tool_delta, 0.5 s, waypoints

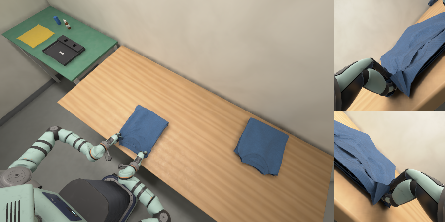R -143 1030 170, 24 90 37, 50 -44 75, 0, tips 12 29 104, 18 39 104, 3 41 106. L -317 1030 280, 25 90 37, -50 44 -75, 2, tips 13 -28 104, 18 -43 106, 3 -43 106. Base. Camera 1048, 1 90 43, 100 -1 0

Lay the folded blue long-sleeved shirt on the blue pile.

R500502496501500500500t506538479i496476484m502484490 L500498496499501500498t505462479i497527484m501515491 B500500500
